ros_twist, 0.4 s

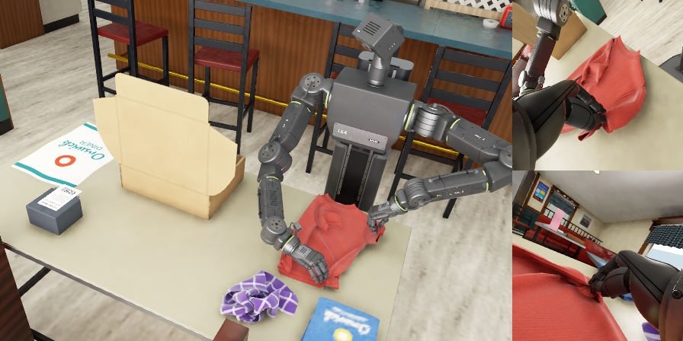R 617 57 27, 0 64 -77, 37 71 59, 0, tips 12 38 104, 18 41 105, 3 40 106, -10 38 102, -23 40 92. L 361 154 57, -1 9 -100, -9 99 9, 0, tips 12 -33 104, 18 -42 106, 3 -41 105, -11 -38 102, -24 -40 92. Base. Camera 1571 153 1031, -77 -28 -58, -40 91 9

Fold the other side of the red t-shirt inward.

right_twist: {linear: {x: 0.000, y: 0.000, z: 0.000}, angular: {x: 0.00, y: 0.00, z: 0.00}}
right_gripper: {position: 0.000}
right_thumb: {thumb_x: 0.000, thumb_y: 0.000, thumb_z: 0.000}
right_index: {index_x: 0.000, index_y: 0.000, index_z: 0.000}
right_middle: {middle_x: 0.000, middle_y: 0.000, middle_z: 0.000}
right_ring: {ring_x: 0.000, ring_y: 0.000, ring_z: 0.000}
right_little: {little_x: 0.000, little_y: 0.000, little_z: 0.000}
left_twist: {linear: {x: -0.011, y: -0.083, z: 0.058}, angular: {x: 0.21, y: -0.05, z: 0.15}}
left_gripper: {position: 0.000}
left_thumb: {thumb_x: 0.000, thumb_y: 0.000, thumb_z: 0.000}
left_index: {index_x: 0.000, index_y: 0.000, index_z: 0.000}
left_middle: {middle_x: 0.000, middle_y: 0.000, middle_z: 0.000}
left_ring: {ring_x: 0.000, ring_y: 0.000, ring_z: 0.000}
left_little: {little_x: 0.000, little_y: 0.000, little_z: 0.000}
cmd_vel: {linear: {x: 0.000, y: 0.000}, angular: {z: 0.000}}
